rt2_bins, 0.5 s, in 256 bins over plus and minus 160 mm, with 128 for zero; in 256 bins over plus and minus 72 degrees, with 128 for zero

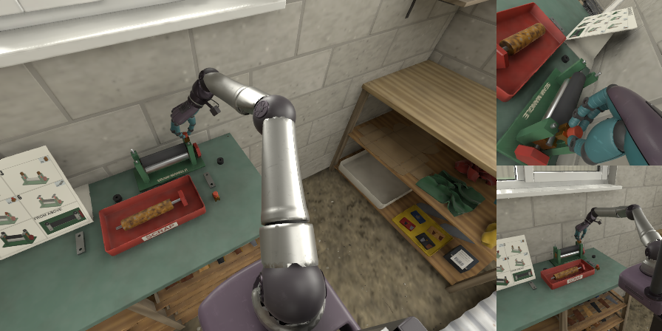R 719 10 167, 16 6 -99, -2 100 5, 10, tips 15 34 124, 24 58 125, 6 61 125, -10 43 56, -22 42 51. Base. Camera 11 117 803, 55 -30 -78, -47 -88 0

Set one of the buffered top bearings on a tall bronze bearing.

0 128 128 108 128 128 128 255 128 128 128 128 128 128 128 128 128 128 128 128 128 128 128 128 128 128
